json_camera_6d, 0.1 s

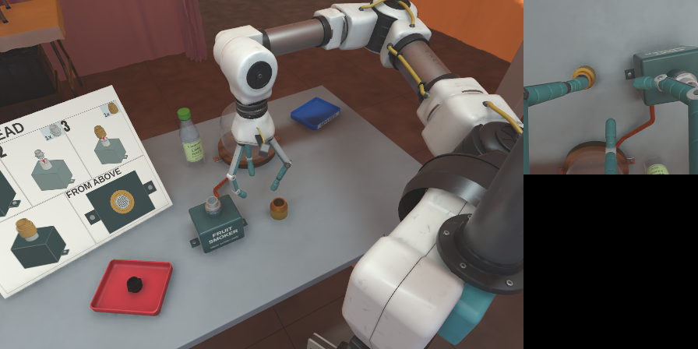R -12 22 755, 3 70 71, -97 -15 19, 66, tips 0 -39 199, 34 20 199, -34 20 199. Base. Camera 688, -4 -70 -71
{"arm": {"position": [-0.012, 0.022, 0.755], "rotation": [-0.241, 0.693, -0.679, -0.970, -0.151, 0.191], "gripper": 0.066, "thumb": [0.000, -0.039, 0.199], "index": [0.034, 0.020, 0.199], "middle": [-0.034, 0.020, 0.199]}, "base": [0.000, 0.000, 0.000]}

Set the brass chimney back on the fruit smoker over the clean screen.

{"arm": {"position": [0.036, 0.037, 0.794], "rotation": [-0.052, 0.709, -0.704, -0.998, -0.010, 0.064], "gripper": 0.066, "thumb": [0.000, -0.040, 0.199], "index": [0.035, 0.020, 0.199], "middle": [-0.034, 0.020, 0.199]}, "base": [0.000, 0.000, 0.000]}
